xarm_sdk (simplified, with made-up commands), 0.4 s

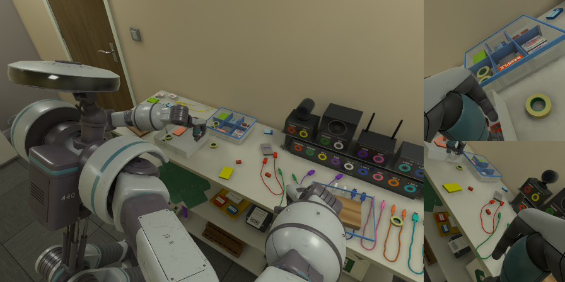R 392 -567 164, 1 -1 -100, 87 50 0, 19, tips 21 31 153, 23 86 155, 9 55 93. L 673 55 27, 1 0 -100, -100 -9 -1, 9, tips 21 -37 154, 23 -79 155, 9 -55 91. Base. Camera -162 -666 943, 60 46 -65, 58 -82 -5
right.set_servo_cartesian([392.1, -567.3, 164.0, 179.9, 0.7, 119.7])
right.set_gripper_position(135)
right.move_thumb(21.4, 30.8, 153.4)
right.move_index(22.6, 85.6, 154.7)
right.move_middle(8.5, 54.6, 93.1)
left.set_servo_cartesian([673.2, 54.6, 27.1, -179.6, -0.3, -84.7])
left.set_gripper_position(66)
left.move_thumb(21.1, -37.0, 153.6)
left.move_index(23.3, -78.9, 154.7)
left.move_middle(8.6, -54.5, 91.3)
base.move(0.0, 0.0, 0.0)

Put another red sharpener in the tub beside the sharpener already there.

right.set_servo_cartesian([391.9, -567.2, 163.7, 179.9, 0.7, 119.7])
right.move_thumb(21.6, 30.6, 153.4)
right.move_index(22.1, 85.3, 154.7)
right.move_middle(8.5, 54.5, 93.2)
left.set_servo_cartesian([673.2, 54.6, 32.1, -179.6, -0.3, -84.7])
left.set_gripper_position(67)
left.move_thumb(21.1, -37.2, 153.6)
left.move_index(23.2, -79.2, 154.6)
left.move_middle(8.6, -54.8, 92.0)
base.move(-0.2, -0.1, 0.0)
